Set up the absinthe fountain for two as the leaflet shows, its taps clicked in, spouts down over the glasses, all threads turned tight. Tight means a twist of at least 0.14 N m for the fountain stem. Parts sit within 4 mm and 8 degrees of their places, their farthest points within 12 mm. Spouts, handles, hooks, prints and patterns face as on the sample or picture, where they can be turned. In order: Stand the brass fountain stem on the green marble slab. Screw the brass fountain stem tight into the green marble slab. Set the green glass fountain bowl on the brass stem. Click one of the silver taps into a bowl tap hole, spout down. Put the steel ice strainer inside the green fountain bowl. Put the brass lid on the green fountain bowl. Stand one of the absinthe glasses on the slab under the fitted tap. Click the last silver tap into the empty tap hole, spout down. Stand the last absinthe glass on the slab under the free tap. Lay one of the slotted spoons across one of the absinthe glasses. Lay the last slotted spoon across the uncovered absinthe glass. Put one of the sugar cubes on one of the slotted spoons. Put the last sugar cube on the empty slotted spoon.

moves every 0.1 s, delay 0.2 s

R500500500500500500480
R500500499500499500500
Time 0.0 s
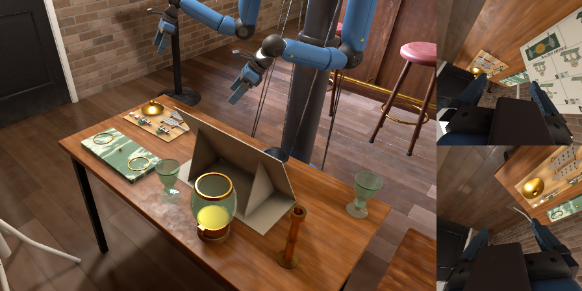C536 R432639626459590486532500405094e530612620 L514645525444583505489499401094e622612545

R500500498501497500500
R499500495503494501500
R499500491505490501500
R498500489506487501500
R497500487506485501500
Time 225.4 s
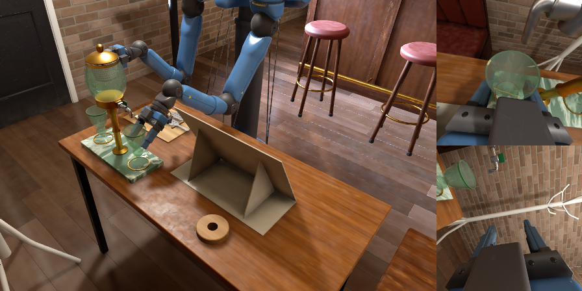C536 R378638574442500418500400500062e455691662 L429675488448561440426503567065e512679569

L499503499
L500503500
L499502500500500500500
L499501499
L498500498
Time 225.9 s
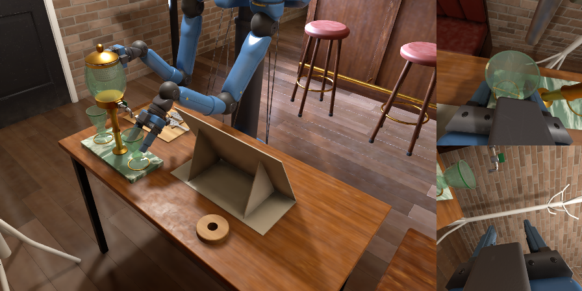C536 R378638574442500418500400500062e455691662 L428678487450565442426503567065e510677568

L498500498
L499500498499500501500
L499500498498500502500
L500501500497500503500
L502502502496500503500
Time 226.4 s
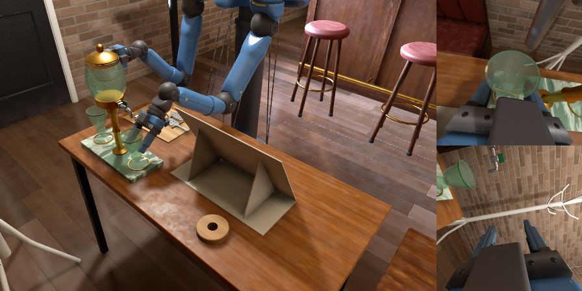C536 R378638574442500418500400500062e455691662 L427678486449563442426503567065e510677567

L503503503497500503500
L502503503498499502500
L501503501
hold
hold
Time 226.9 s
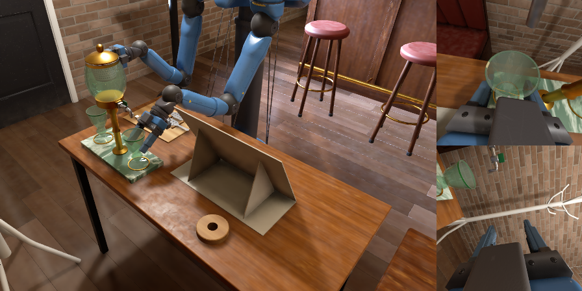C536 R378638574442500418500400500062e455691662 L428678487447557438426503567065e513680571

L500502499501500500529
hold
hold
hold
hold
hold
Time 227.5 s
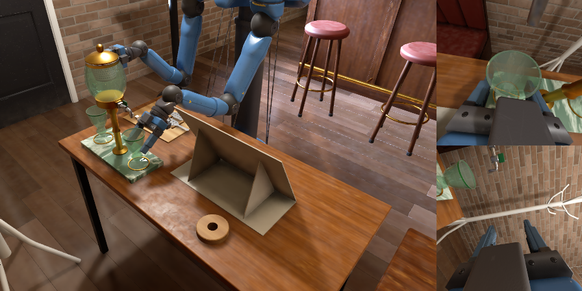C536 R378638574442500418500400500062e455691662 L428679487447558438426503567079e514680571

hold
hold
L503497503
L506494507
L511488513
L516483519
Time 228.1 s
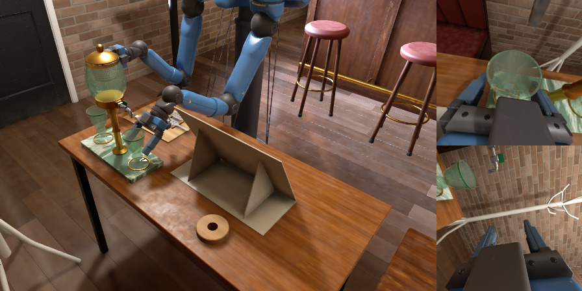C536 R378638574442500418500400500062e455691662 L429678487447558438426503567094e514680571

L519480522
L520480524500501499460
L520488527501503498460
L519498529501505498460
L518506528
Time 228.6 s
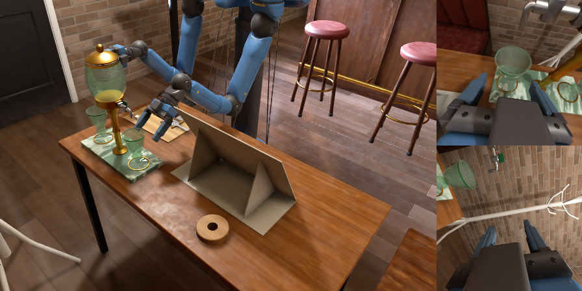C536 R378638574442500418500400500062e455691662 L437669497447558438426503567094e518683575

L516510525500500501460
L511509517499499501471
L507505510
L503502505
hold
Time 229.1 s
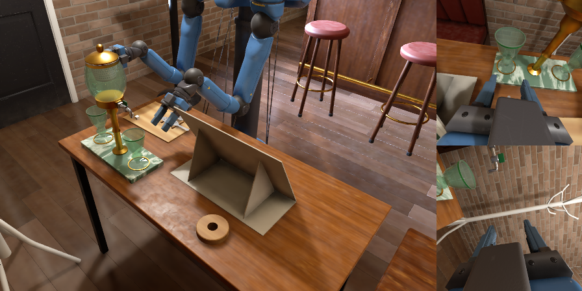C536 R378638574442500418500400500062e455691662 L447672511445558440428504570054e527689584

hold
hold
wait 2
R500498500 L500498500
R500495500e500495500 L500495500e501495501
R500489500e501489500 L500490500e501490501
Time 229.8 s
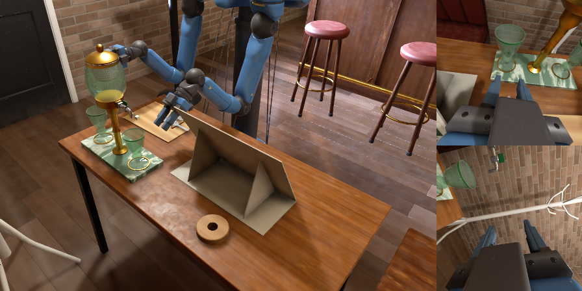C536 R378638574442500418500400500062e455691662 L447672512445558440428504570036e528689585

R501484500e501484501 L501484500e501484501
R501480500e500481500 L501480501e500481500
R500476500e498479498 L500476500e498479499
R500474500e497479497 L500474500e497478498
R500476500e498479499 L500476500e499479499
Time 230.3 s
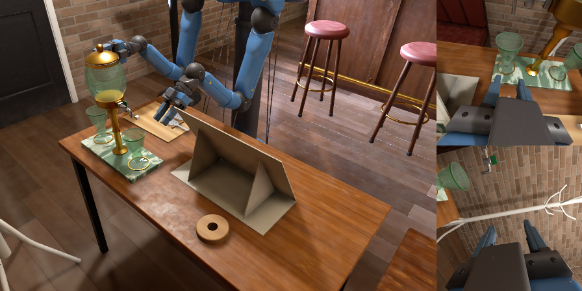C536 R378631573442500418500400500062e455685661 L447665512445558440428504570036e528683585

R500479500e500480500 L500480500e500480501
R500480500e500480500 L500480500e500480501
R500480501e500480500 L500479500e500480501
R500481501e501480501 L500480500e501480501
R500480500e500480500 L500481501e501480501
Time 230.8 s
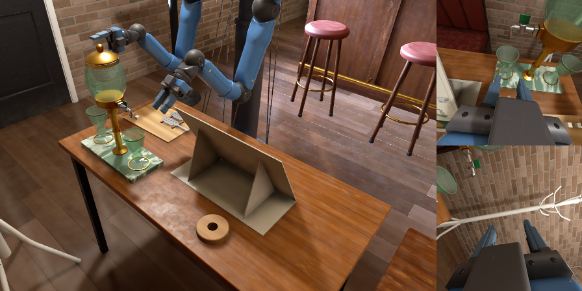C536 R378618573442500418500400500062e454673661 L447653512445558440428504570036e527671585

R500480500e500480500 L500481501e501481501
R500480500e500480500 L500480500e500480501
R500479500e500480500 L500479500e500480500
R500479500e500480500 L501479500e500480500
R501480500e500480500 L501480500e501480501
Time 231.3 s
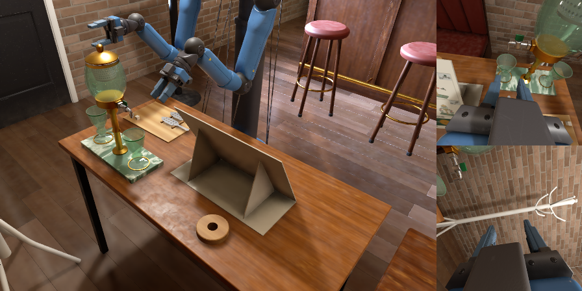C536 R378607574442500418500400500062e454662661 L447641512445558440428504570036e527660585

R501481500e501480501 L500481500e501480501
R500480500e501480501 L500480500e500480501
R500479500e500480500 L500479500e500480500
R500480500e500480500 L500480500e500480501
R500480500e500480501 L500480500e501480501
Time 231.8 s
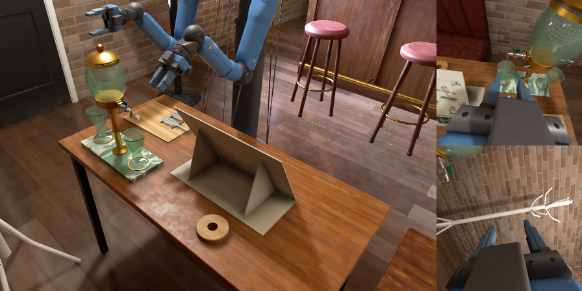C536 R378596573442500418500400500062e454650661 L447630512445558440428504570036e527648585

R500483501e502480502 L500483500e502480502
R500487501e503483503 L500487500e503483503
R500492500e502490502 L500492500e502490502
hold
L500499500
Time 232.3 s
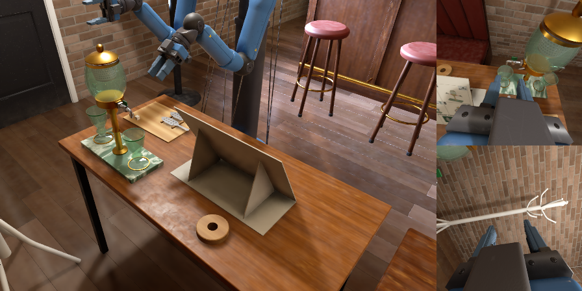C536 R378586574442500418500400500062e455640662 L447621512445558440428504570036e528638585

hold
hold
hold
L502502503500501500500
L503506505500504499500
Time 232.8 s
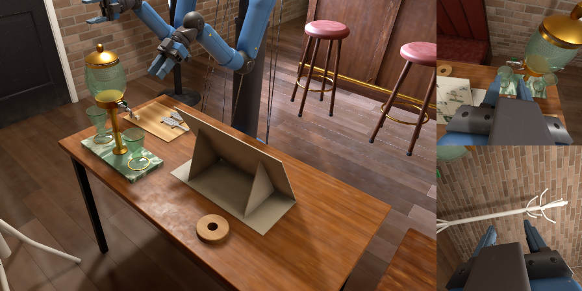C536 R378585573442500418500400500062e455639662 L447620512445558440428504570036e528637585

L505511509500508497500
L507517513501511495500
L510522517501514493500
L512525520501516492500
L512525521501517492500
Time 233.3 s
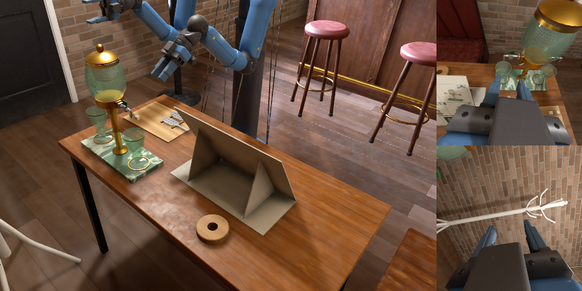C536 R378585573442500418500400500062e455639662 L449625516441561447437506577036e532638588

L513525521501517492500
L513526521501517492500
L513526521501517493500
L513525521501517492500
L514525521501517492500
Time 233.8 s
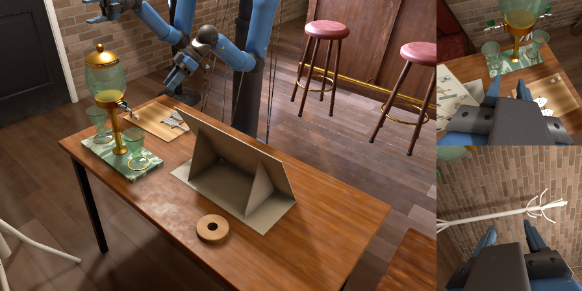C536 R378585573442500418500400500062e455639662 L456639527438571467465512593036e541640594

L514525521501517492500
L514525521501516492500
L514525521501516492500
L514526520501517492500
L514526520501517492500
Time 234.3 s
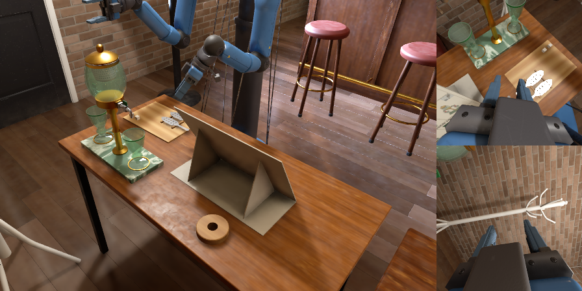C536 R378585573442500418500400500062e455639662 L464653539442580488499513599036e546641599

L514525520501517492500
L514526520501517492500
L514527520501517492500
L513527519501517492500
L511527517501516492500
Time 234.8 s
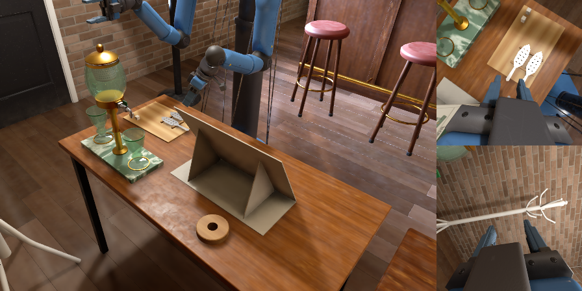C536 R378585573442500418500400500062e455639662 L471668550454588507533509594036e549641602

L509525514501514493500
L506521510501512494500
L503515507501509496500
L501509503500506498500
L500504501
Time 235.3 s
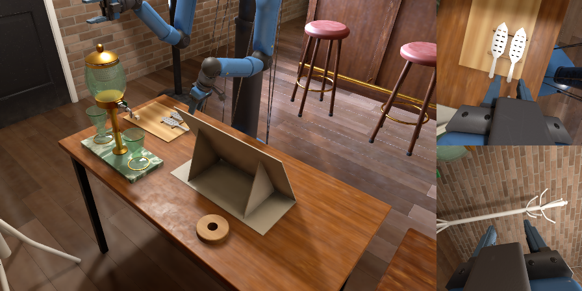C536 R378585573442500418500400500062e455639662 L477682559470593520559501581036e550641603

hold
hold
hold
hold
L499505501
L498510502500500499500
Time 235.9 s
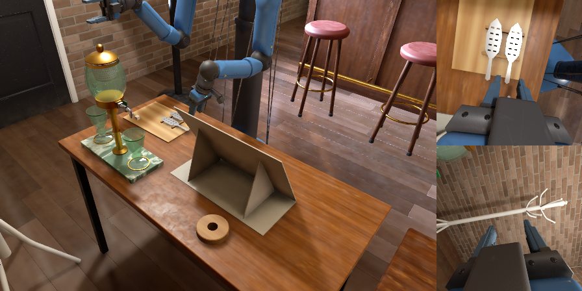C536 R378585573442500418500400500062e455639662 L477685560473594522563500578036e549641602

L496518504
L494523505
L494522505
L495518504
L496513503
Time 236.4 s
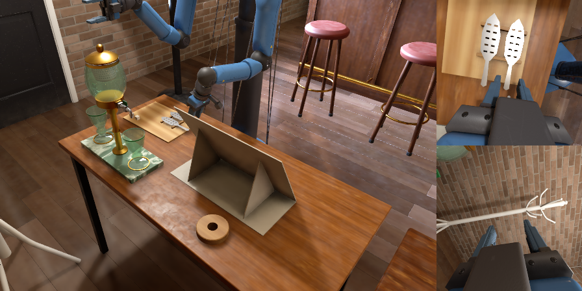C536 R378585573442500418500400500062e455639662 L475694562474594522563500578036e550641603

L497509502
L499504501
hold
hold
L500500500500500500470
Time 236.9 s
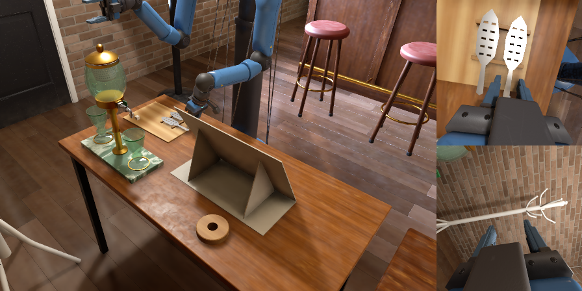C536 R378585573442500418500400500062e455639662 L473699563474594522563500578036e549641602

hold
hold
hold
hold
hold
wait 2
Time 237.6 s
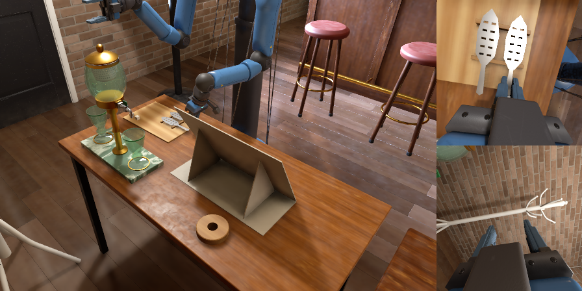C536 R378585573442500418500400500062e455639662 L473699563474594522563500578011e549641602

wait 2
L500494500
L500488500
L500480500500498500500
L499474498500496500500
L496471491500491500500
L492471483501486500500
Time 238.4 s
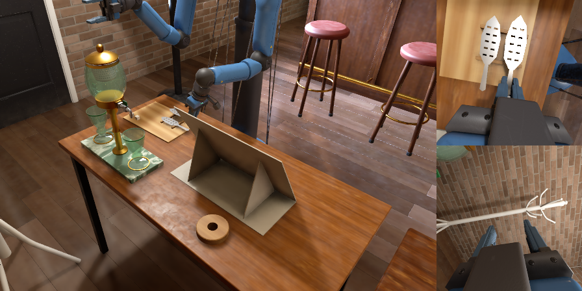C536 R378585573442500418500400500062e455639662 L473693563473594521561500579011e549641602

L490472478501483500500
L489474475501482500500
L489475474500482500500
L489476474500482500500
L489478474500482500500
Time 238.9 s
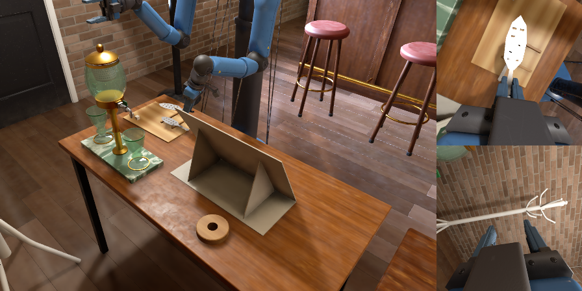C536 R378585573442500418500400500062e455639662 L469677552468594514536499593011e545641598

L489479474500483500500
L489481474500483500500
L488482474500482500500
L488484474500482500500
L488485475500482500500
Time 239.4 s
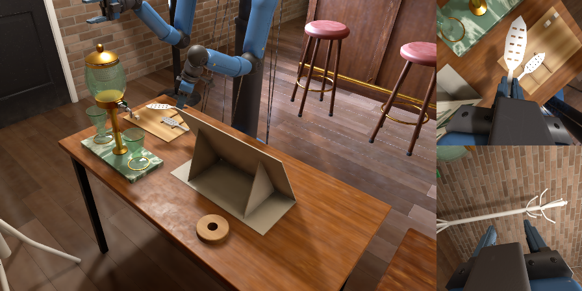C536 R378585573442500418500400500062e455639662 L462666537466594502503499600011e536639589

L488486474500482500500
L487488474499483500500
L486491474499483500500
L486493475500482500500
L485496475500482500500
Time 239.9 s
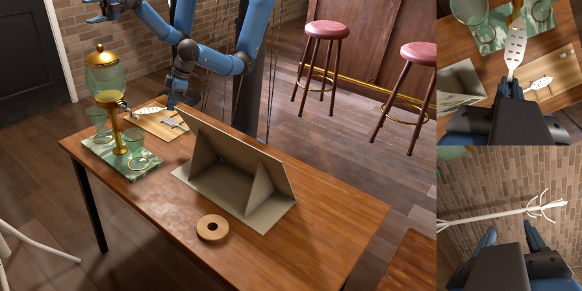C536 R378585573442500418500400500062e455639662 L455659523468594491470499595011e527636581

L485498475499482500500
L485500476499483500500
L485502478499483500500
L487503481499485500500
L489504484499487501500
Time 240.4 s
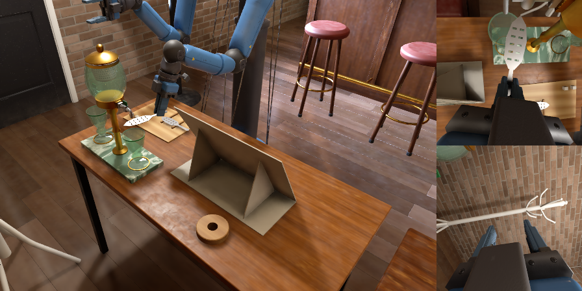C536 R378585573442500418500400500062e455639662 L447658509473594480439499579011e518630573

L492503489500491501500
L496502494500495500500
L498500498
hold
hold
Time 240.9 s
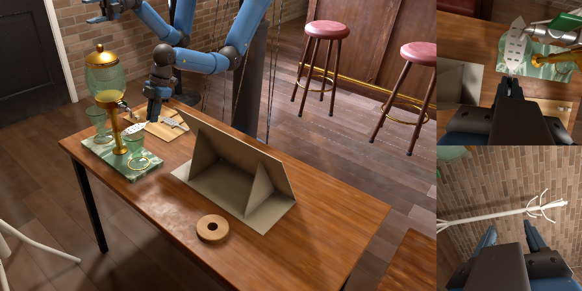C536 R378585573442500418500400500062e455639662 L442659502477594475426500567011e513626569

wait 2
L500503501
L500506502
L500508502
L500508501500500499500
L500507501
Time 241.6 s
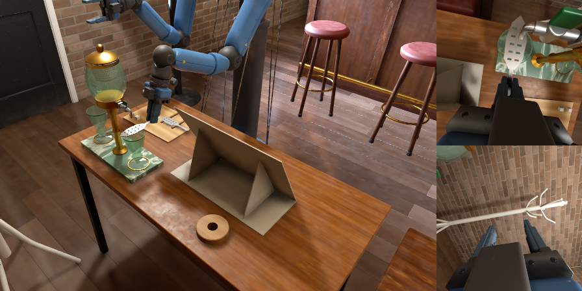C536 R378585573442500418500400500062e455639662 L442661503477594475426500567011e513627569

L500506501
L500503500
hold
hold
L500500500500500500525
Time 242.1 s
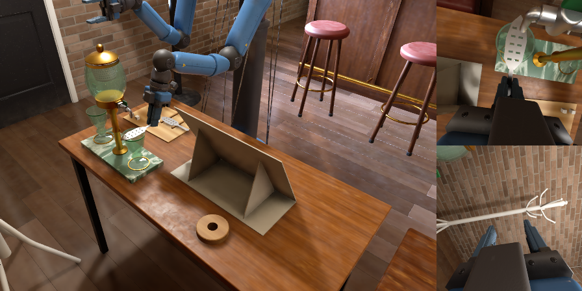C536 R378585573442500418500400500062e455639662 L442664503478594475426500567011e513627570

hold
hold
hold
hold
hold
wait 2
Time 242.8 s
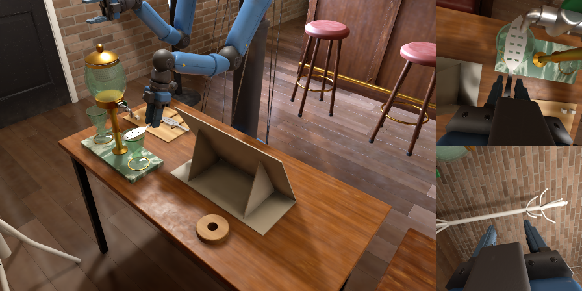C536 R378585573442500418500400500062e455639662 L442665503478594475426500567035e513627570

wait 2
L502494502
L503487503
L505477506
L507470509
L509473511500505500500
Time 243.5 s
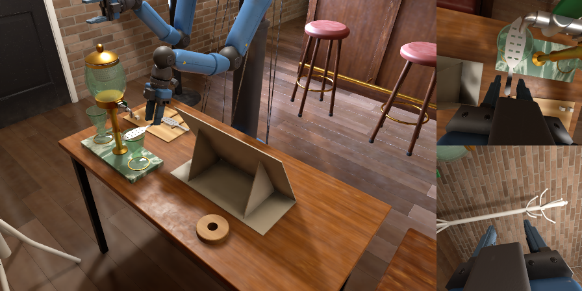C536 R378585573442500418500400500062e455639662 L443661504478594475426500567036e513627570

L509481512500511500500
L510493516501515500500
L512502520501517500500
L513507521500518500500
L513510521500519500500
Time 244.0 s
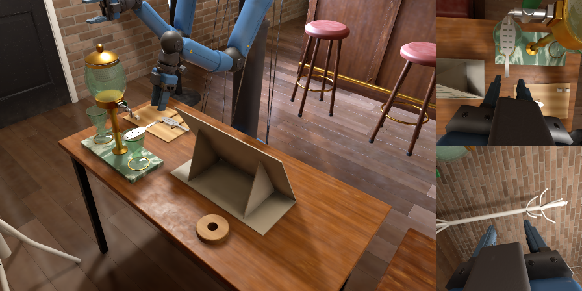C536 R378585573442500418500400500062e455639662 L448651512474594480439500579036e516629572

L512513521500519500500
L512514520500518500500
L512514520500518500500
L511514520500518500500
L511515519501519500500
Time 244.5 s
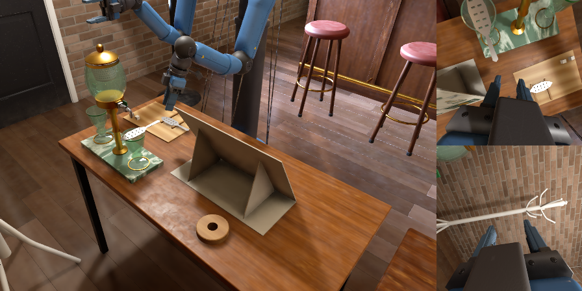C536 R378585573442500418500400500062e455639662 L455657523468594490470500596036e525635579

L511515519501519500500
L511516519500518500500
L511517519500518500500
L511516519500518500500
L511516518500518500500
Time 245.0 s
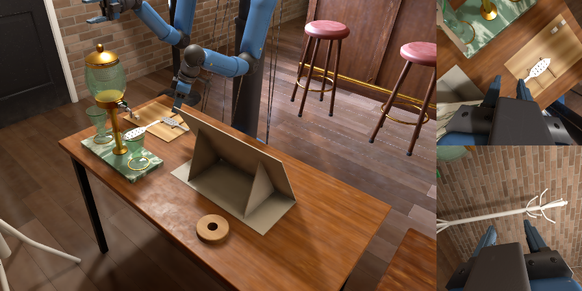C536 R378585573442500418500400500062e455639662 L461666534466594502506500600036e533638585

L510518518500519500500
L510518517500519500500
L509519517500518500500
L507520515500518500500
L505519513500516500500
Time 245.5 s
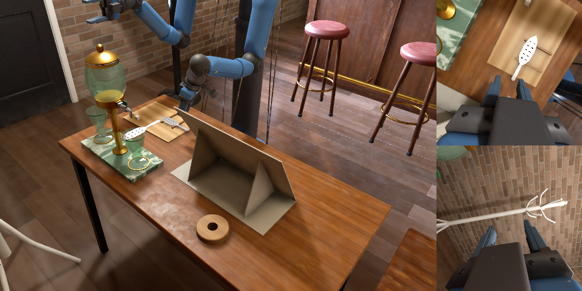C536 R378585573442500418500400500062e455639662 L467676544469594514541500591036e538640591

L503516510500514500500
L501512506500510500500
L500507502500506500500
L500503501
hold
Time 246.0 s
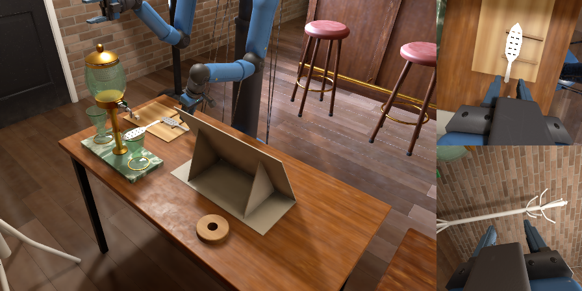C536 R378585573442500418500400500062e455639662 L469684549473594521563500578036e540640593

hold
hold
hold
L499504500
L498510501
L496517503
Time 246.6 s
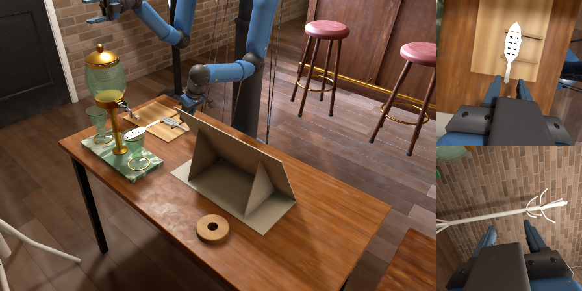C536 R378585573442500418500400500062e455639662 L469685549474594521563500577036e540640593

L494523504
L494523504
L495518504
L496513503
L497508502
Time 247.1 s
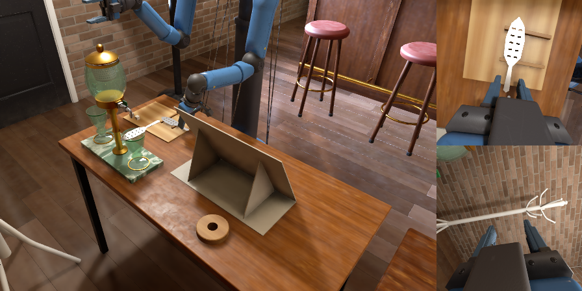C536 R378585573442500418500400500062e455639662 L466696551474594522563500577036e540640593

L499504501
hold
hold
L500499500500500500470
hold
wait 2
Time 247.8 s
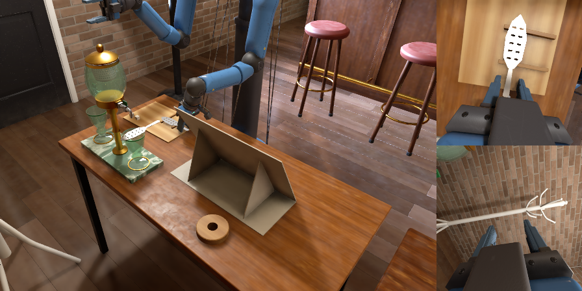C536 R378585573442500418500400500062e455639662 L465699552474594522563500577036e539640593

hold
hold
hold
hold
L500495501
L500488501
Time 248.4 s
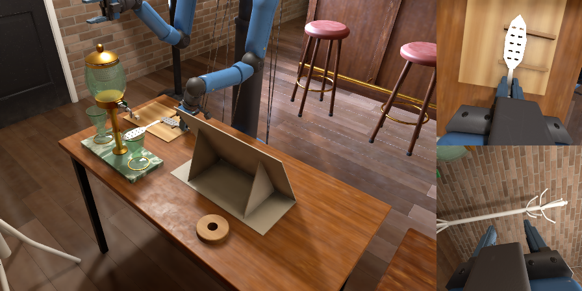C536 R378585573442500418500400500062e455639662 L465699552474594522563500577011e539640593

L499480500500498500500
L497474501501496500500
L491472504501491500500
L484472506500485500500
L480473507500483500500
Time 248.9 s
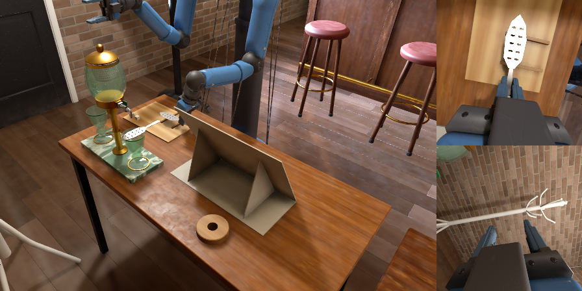C536 R378585573442500418500400500062e455639662 L464691552473594521561500579011e539640593

L477475507500483501500
L475476507500482501500
L474477507500482500500
L474477506500482500500
L473478505500483500500
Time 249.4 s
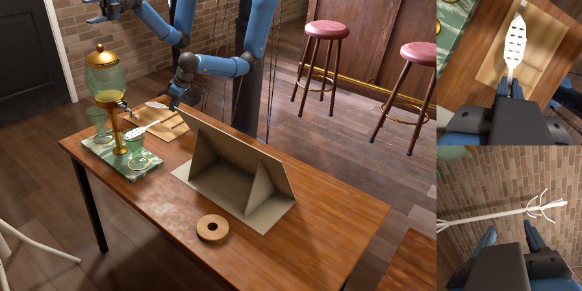C536 R378585573442500418500400500062e455639662 L453676556468594511533500594011e536640593

L472480504501483501500
L472481503501482501500
L471482501500482500500
L471483499500483500500
L470485496500483501500
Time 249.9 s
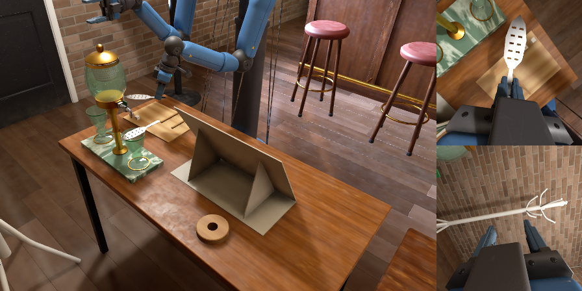C536 R378585573442500418500400500062e455639662 L438665558466594500500500600011e526637591

L470488494500482501500
L470490492500482500500
L469492490500482500500
L469495488500482500500
L471498485500483501500
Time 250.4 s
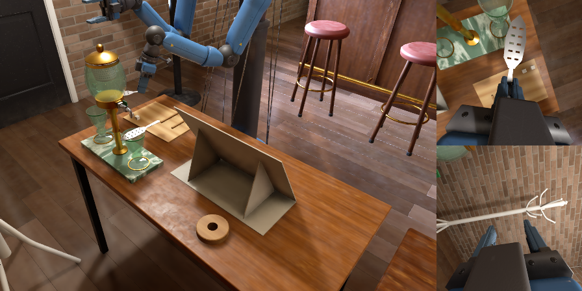C536 R378585573442500418500400500062e455639662 L421658555468594488466500594011e510631588

L473501484500483501500
L474502483500483500500
L477503484500485500500
L482504486500487501500
L489504490499491501500
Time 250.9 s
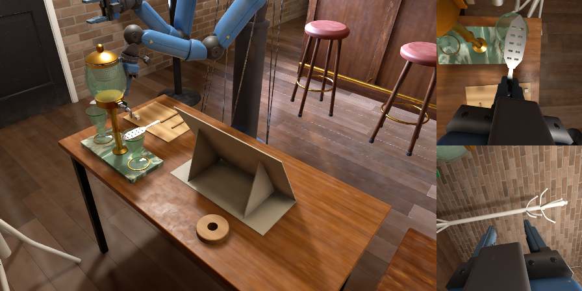C536 R378585573442500418500400500062e455639662 L405657547474594479437500577011e494620584

L494502494499495500500
L498501498500498500500
hold
hold
hold
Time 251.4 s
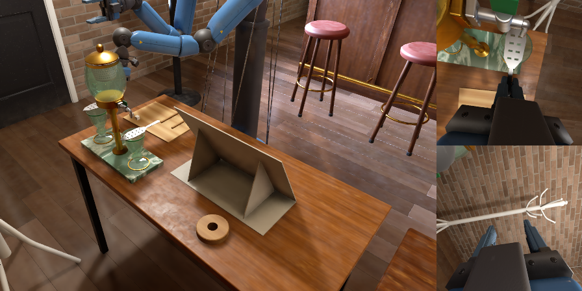C536 R378585573442500418500400500062e455639662 L399659542477594475426500567011e488614582

hold
L500502500
L499506501
L499509501
L500509502
L500508501
